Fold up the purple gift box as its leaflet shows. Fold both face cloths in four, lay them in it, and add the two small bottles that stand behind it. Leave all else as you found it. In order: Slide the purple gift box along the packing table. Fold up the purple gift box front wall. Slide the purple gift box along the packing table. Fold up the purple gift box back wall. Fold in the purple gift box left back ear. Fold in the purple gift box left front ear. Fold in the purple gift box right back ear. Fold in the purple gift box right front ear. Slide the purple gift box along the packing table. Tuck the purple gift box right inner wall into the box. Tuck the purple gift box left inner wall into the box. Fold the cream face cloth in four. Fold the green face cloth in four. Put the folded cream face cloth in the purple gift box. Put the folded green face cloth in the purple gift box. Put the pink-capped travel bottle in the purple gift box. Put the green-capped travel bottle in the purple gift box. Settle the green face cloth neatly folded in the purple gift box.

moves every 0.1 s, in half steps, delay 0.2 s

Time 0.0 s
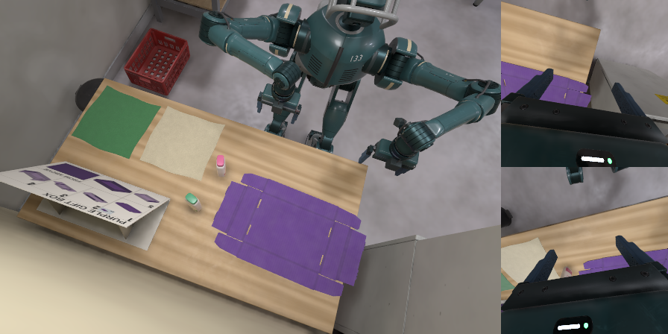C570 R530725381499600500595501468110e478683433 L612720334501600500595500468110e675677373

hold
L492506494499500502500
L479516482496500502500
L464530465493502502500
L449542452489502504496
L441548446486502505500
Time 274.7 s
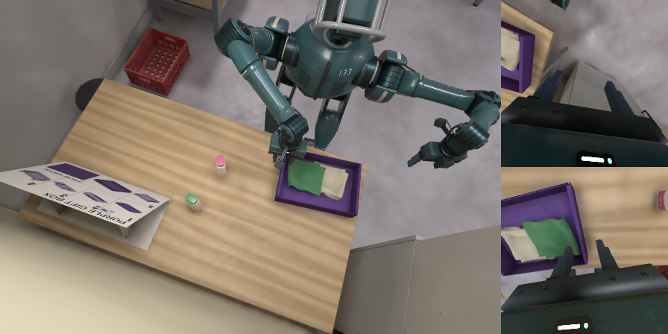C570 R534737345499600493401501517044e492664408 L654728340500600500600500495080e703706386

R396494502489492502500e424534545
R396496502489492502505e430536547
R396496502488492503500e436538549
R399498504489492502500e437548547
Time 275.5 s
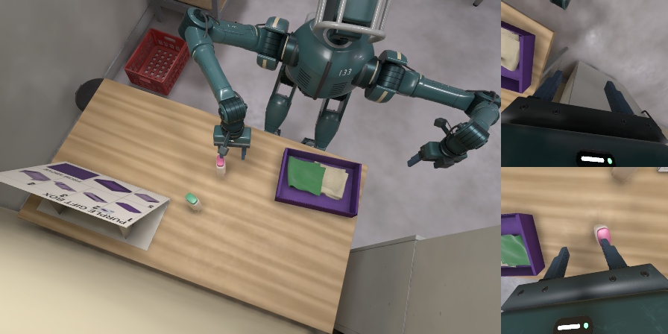C570 R489733346500597477400501504064e462678430 L654728340500600500600500495080e703706386

R479502502
hold
hold
hold
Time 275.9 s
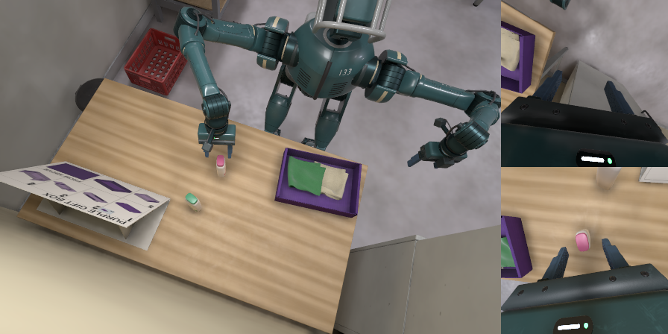C570 R482734347500597474400500502064e460680433 L654728340500600500600500495080e703706386

R503512500500498500500
R506526499498496499493
R507542498
R506552495500498500493e490528490
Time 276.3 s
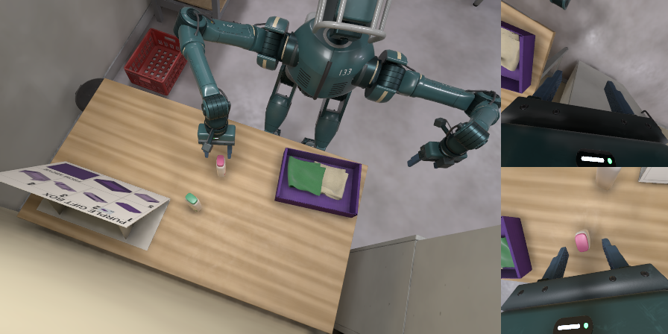C570 R482734347499597475400500502064e460681432 L654728340500600500600500495080e703706386

R504554491500498500500e491530486
R503548490500498500500
R502534491
R500524493
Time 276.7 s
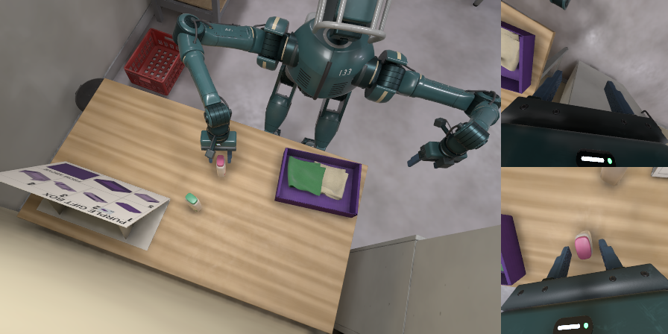C570 R483745346500597474400500500052e458686430 L654728340500600500600500495080e703706386

hold
R500504500500500500497
hold
R500500500
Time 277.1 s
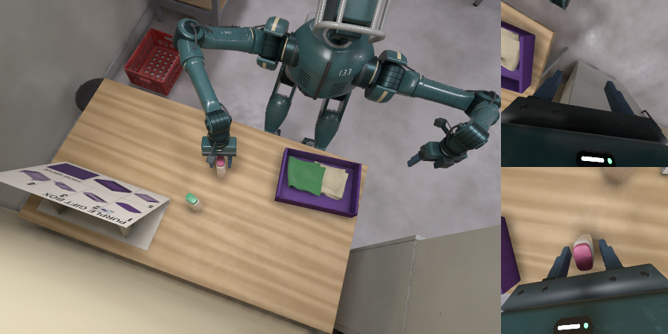C570 R483750344500597474400500499052e458687428 L654728340500600500600500495080e703706386

hold
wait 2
R500500500500500500496
hold
hold
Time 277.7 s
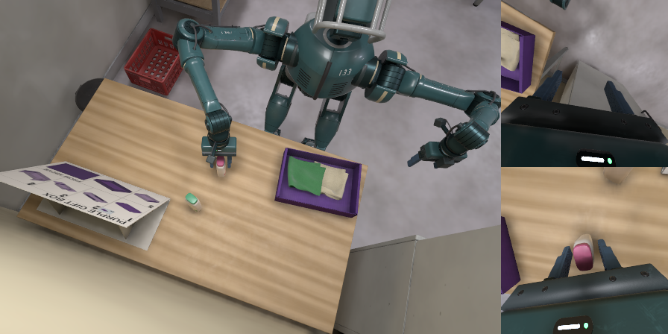C570 R483750344500597474400500499049e458687429 L654728340500600500600500495080e703706386

R500500500500500500496
hold
R500500500500500500496
hold
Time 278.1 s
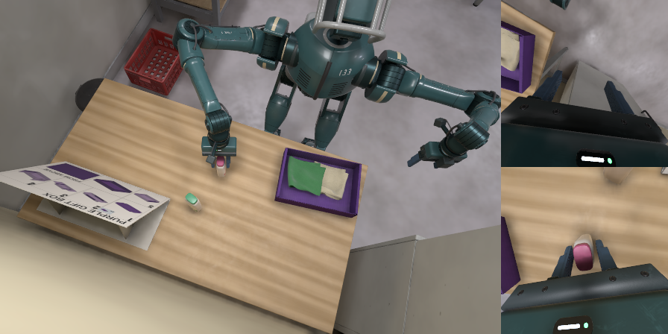C570 R483750344500597474400500499041e458687429 L654728340500600500600500495080e703706386

R500500500500500500496
hold
R500500500500500500496
hold
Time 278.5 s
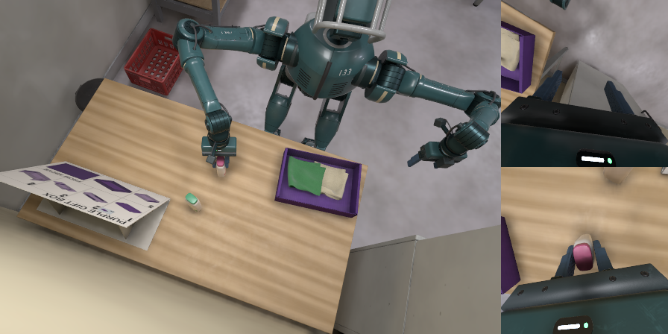C570 R483750344500597474400500499033e458687429 L654728340500600500600500495080e703706386

R500500500500500500496
hold
R500500500500500500496
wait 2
R500480500500496500500
R503458500500492500500
R506432499500488500500
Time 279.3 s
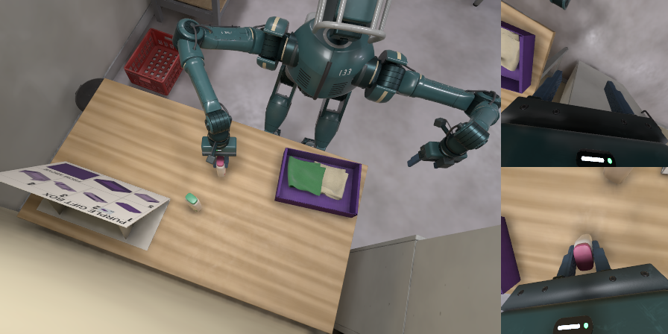C570 R483750344500597474400500499029e458687428 L654728340500600500600500495080e703706386

R510418497499484502505
R529420492500476500500
R549434484500470500500
R569462475500466500500e529476462
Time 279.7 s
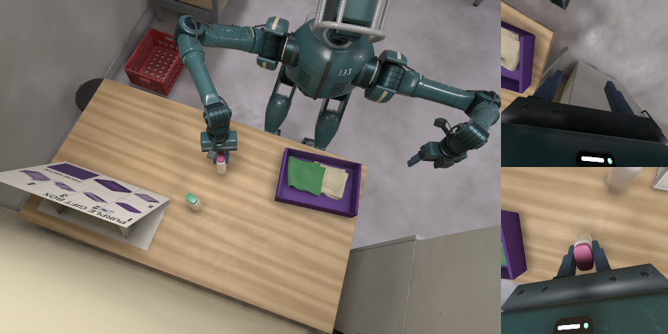C570 R484738344502597474400500491029e459684429 L654728340500600500600500495080e703706386

R581486469500466500500e533482452
R588498466500466500500e535490446
R588500466498466499500e535494446
R590498467498464499500
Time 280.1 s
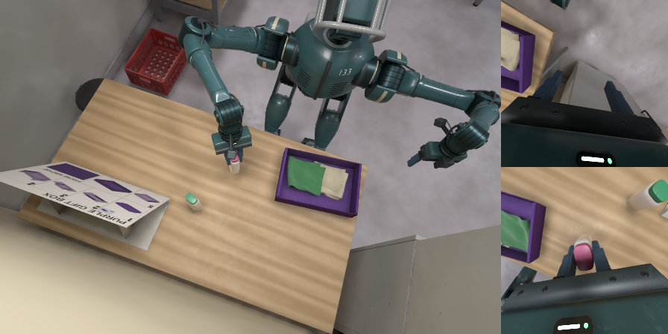C570 R498728339508597476405500468029e465680422 L654728340500600500600500495080e703706386

R588498469500464500500
R587500468500466500500
R588498466498466499500
R587498468498466499500
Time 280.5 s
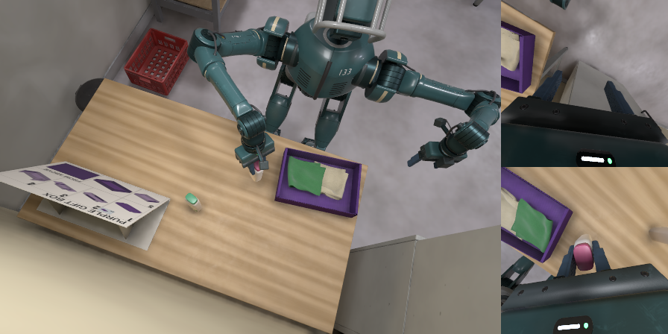C570 R516728332514597479417500444029e473679410 L654728340500600500600500495080e703706386

R588498469499466502500
R587498471499466502500
R587498471498468499500e569506455
R589500475498470499500
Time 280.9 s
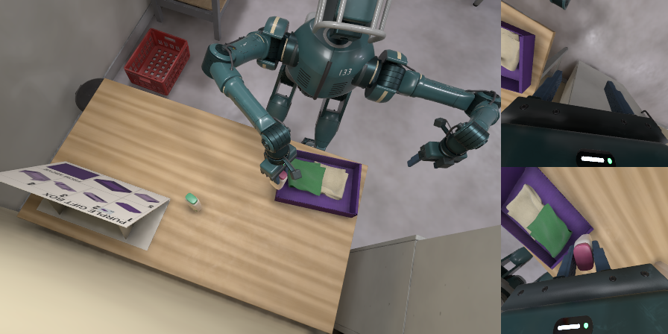C570 R535728325519597483434500425029e485681398 L654728340500600500600500495080e703706386

R588500479500472500500
R590500483500474500500
R590500483498474499500
R592500481498474499500
